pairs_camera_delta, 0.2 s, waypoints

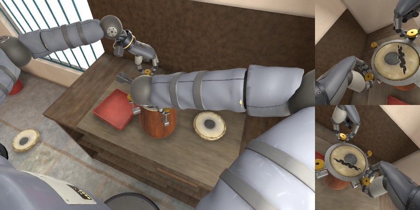R 30 10 606, 4 60 80, 59 -66 47, 20, tips 16 29 124, 23 65 125, 6 64 125, -10 40 60, -21 39 54. L -42 -142 722, 3 60 80, -99 13 -6, 19, tips 14 -29 124, 24 -62 125, 6 -63 125, -10 -40 61, -21 -40 55. Base. Camera 789, -4 -60 -80

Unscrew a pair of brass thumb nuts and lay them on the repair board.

R: position x=-1 y=+0 z=+0 rotation rx=-0.9 ry=-12.5 rz=-16.7 grip=-15 thumb thumb_x=-1 thumb_y=+11 thumb_z=-3 index index_x=-1 index_y=-4 index_z=-1 middle middle_x=+0 middle_y=-6 middle_z=-2 ring ring_x=+0 ring_y=+0 ring_z=-1 little little_x=+0 little_y=+0 little_z=-2 | L: position x=-1 y=+0 z=+0 rotation rx=-0.8 ry=-12.5 rz=-17.5 grip=-14 thumb thumb_x=+2 thumb_y=-16 thumb_z=-4 index index_x=-2 index_y=+8 index_z=-3 middle middle_x=+0 middle_y=+9 middle_z=-3 ring ring_x=+0 ring_y=+0 ring_z=-1 little little_x=+0 little_y=+0 little_z=-1 | base forward=+1 left=+0 turn_left=+0.0
